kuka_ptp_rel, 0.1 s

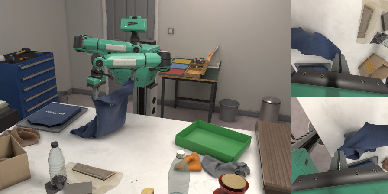R joints 112 -6 -84 108 -65 93 25, 300 128 1154, -1 -14 -99, 100 0 -1, 4. L joints 108 24 -101 68 -68 87 -47, 717 132 1154, 0 -14 -99, 100 0 0, 3. Torso joints 669. Base. Camera 1833 1031 1687, -83 -44 -35, -47 88 2

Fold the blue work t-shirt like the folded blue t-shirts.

R: PTP_REL {A1 -0.02, A2 1.39, A3 0.06, A4 1.60, A5 0.22, A6 -0.15, A7 0.86}
R: GRIP(1.2)
L: PTP_REL {A1 -0.30, A2 -1.36, A3 0.43, A4 -0.54, A5 -0.04, A6 -0.36, A7 0.00}
L: GRIP(1.3)
SET_base({forward 0.9, left 5.9, turn_left 0.74})
